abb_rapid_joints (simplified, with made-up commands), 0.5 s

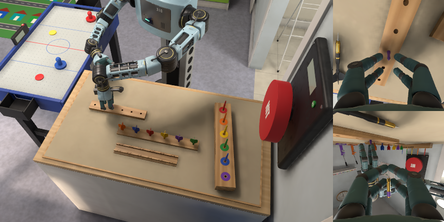R joints 4 40 -22 115 -73 41 23, 453 -51 120, 34 93 -12, -94 34 -1, 0, tips 18 -7 130, 19 6 131, -19 11 132, -19 -10 132. L joints 82 6 -87 52 82 -87 -95, 581 40 59, 1 -1 -100, 77 64 0, 22, tips 18 19 131, 19 -19 131, -19 -19 131, -19 19 131. Torso joints 646. Base. Camera 1072 760 1142, -47 -34 -81, -58 81 0
T_ROB_R: MoveAbsJ [3.8,40.2,-21.9,115.2,-73.2,40.5,22.7], v10, fine, tool0;
T_ROB_R: g_MoveTo 0.0;
T_ROB_R: Set_thumb [18.2,-7.4,130.3];
T_ROB_R: Set_index [18.6,5.8,130.5];
T_ROB_R: Set_middle [-18.6,10.9,131.6];
T_ROB_R: Set_ring [-18.6,-10.3,131.6];
T_ROB_L: MoveAbsJ [82.4,6.3,-86.6,51.6,82.3,-86.6,-94.9], v10, fine, tool0;
T_ROB_L: g_MoveTo 22.3;
T_ROB_L: Set_thumb [18.5,19.2,130.7];
T_ROB_L: Set_index [18.6,-19.4,131.0];
T_ROB_L: Set_middle [-18.6,-19.5,130.6];
T_ROB_L: Set_ring [-18.6,19.3,130.6];
Set_torso [645.7];
Set_base [0.0,0.0,0.0];

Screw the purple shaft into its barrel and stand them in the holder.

T_ROB_R: Set_thumb [18.1,-5.2,129.5];
T_ROB_R: Set_index [18.6,1.9,128.8];
T_ROB_R: Set_middle [-18.6,4.0,129.0];
T_ROB_R: Set_ring [-18.6,-3.4,129.0];
T_ROB_L: MoveAbsJ [82.4,6.6,-86.6,52.0,82.2,-86.6,-94.8], v10, fine, tool0;
T_ROB_L: g_MoveTo 13.5;
T_ROB_L: Set_thumb [18.5,15.2,130.7];
T_ROB_L: Set_index [18.6,-14.4,131.0];
T_ROB_L: Set_middle [-18.6,-15.5,130.6];
T_ROB_L: Set_ring [-18.6,15.3,130.6];
Set_base [-0.1,-0.1,0.0];
